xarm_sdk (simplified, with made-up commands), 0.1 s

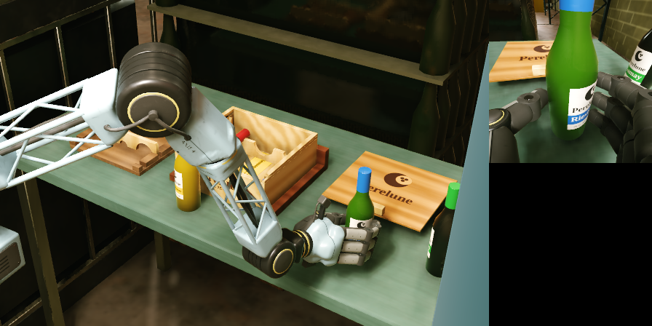R 692 -606 963, 90 -33 -28, -34 -94 0, 58, tips 0 -42 176, 30 39 178, 0 39 178, -30 38 178. Base. Camera -517 -1005 1943, 73 42 -54, 49 -87 0
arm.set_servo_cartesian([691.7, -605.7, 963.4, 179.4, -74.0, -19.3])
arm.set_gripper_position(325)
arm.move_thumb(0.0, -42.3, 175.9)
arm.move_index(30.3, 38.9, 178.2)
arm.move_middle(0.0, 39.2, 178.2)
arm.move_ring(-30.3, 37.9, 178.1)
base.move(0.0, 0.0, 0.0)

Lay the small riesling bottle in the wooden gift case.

arm.set_servo_cartesian([691.6, -605.8, 963.3, 179.4, -74.0, -19.3])
arm.set_gripper_position(230)
arm.move_thumb(0.0, -18.8, 169.8)
arm.move_index(30.3, 27.2, 176.1)
arm.move_middle(0.0, 27.6, 176.1)
arm.move_ring(-30.3, 27.2, 176.1)
base.move(-0.2, 0.0, 0.0)
